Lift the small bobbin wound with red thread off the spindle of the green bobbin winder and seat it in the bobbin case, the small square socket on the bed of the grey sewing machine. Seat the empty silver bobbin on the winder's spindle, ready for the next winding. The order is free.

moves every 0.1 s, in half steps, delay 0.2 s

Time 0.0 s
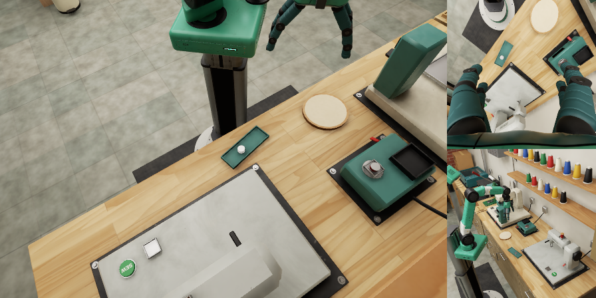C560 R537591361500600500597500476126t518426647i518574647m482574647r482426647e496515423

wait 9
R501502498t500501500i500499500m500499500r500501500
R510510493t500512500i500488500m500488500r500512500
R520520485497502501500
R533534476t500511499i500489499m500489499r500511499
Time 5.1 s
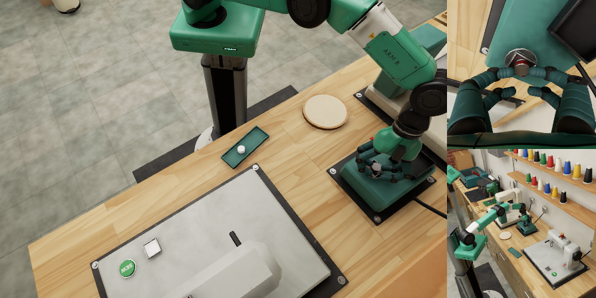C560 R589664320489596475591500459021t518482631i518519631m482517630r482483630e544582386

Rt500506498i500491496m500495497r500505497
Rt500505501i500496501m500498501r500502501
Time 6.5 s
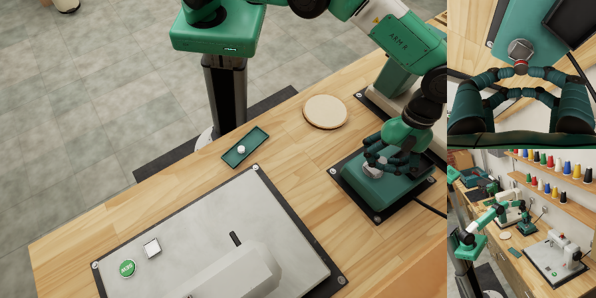C560 R589653320489596475591500459018t518483631i518517631m482507627r482493627e543577387

Rt500503498m500503501r500497501
Ri500496498
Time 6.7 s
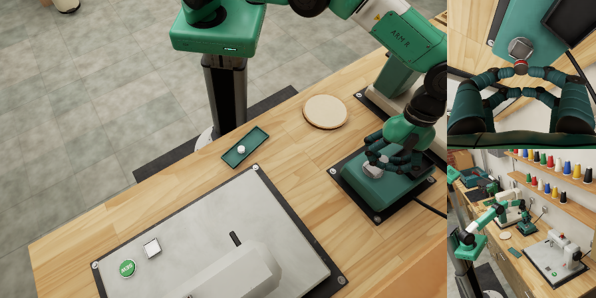C560 R589652320489596475591500459018t518483631i518517631m482508628r482492628e543577388

R491502500
R472502503i500494497m500499500r500501500
R444502503t500504498i500493497
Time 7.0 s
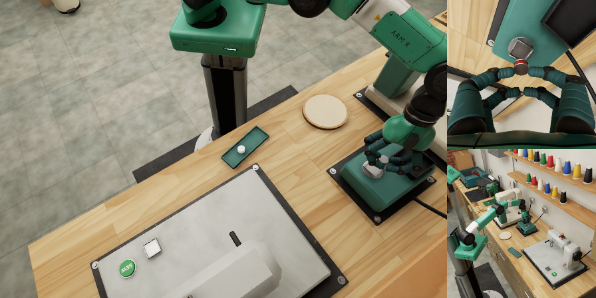C560 R589653320488596475591500459018t518483631i518517631m482510629r482490629e543577388

R416502506501502498500m500498499r500502499
R398504506
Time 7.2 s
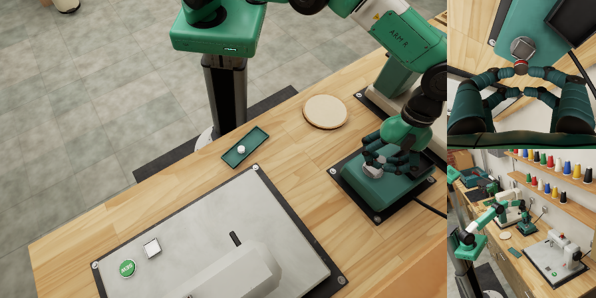C560 R586653320488596475591500459018t518483631i518517631m482511629r482489629e542574388

R391504507500502500500
R387506507
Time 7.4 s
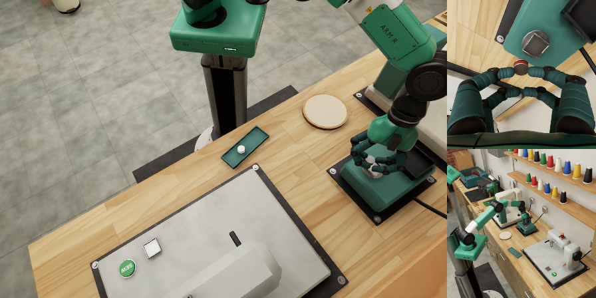C560 R578653320489596475591500458018t518483631i518517631m482510629r482490629e537566388

R387506507
R386506505502502501500
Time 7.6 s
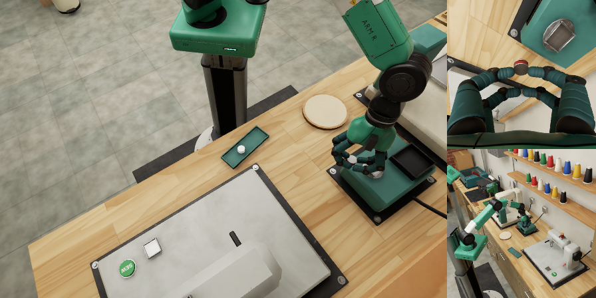C560 R567654321489596475591499458018t518483631i518517631m482509628r482491628e531558388

R387506501
R385506500500502500500
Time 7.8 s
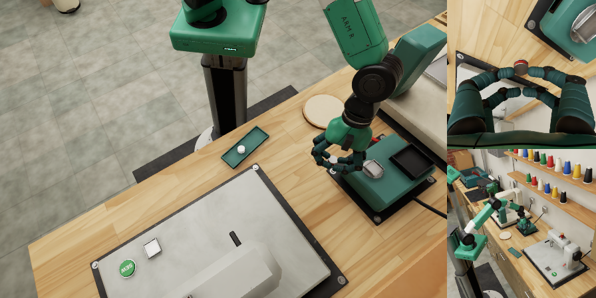C560 R555655322489596475591499458018t518483631i518517631m482509628r482491628e525551388

R386506499500502500500
R385506496
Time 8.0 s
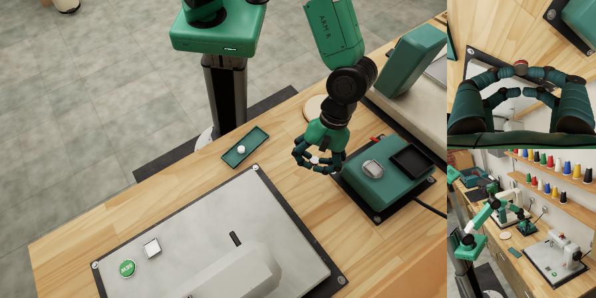C560 R544655322489596475590500457018t518483631i518517631m482509628r482491628e519547387

R386506494501502503500
R388506490499504502500
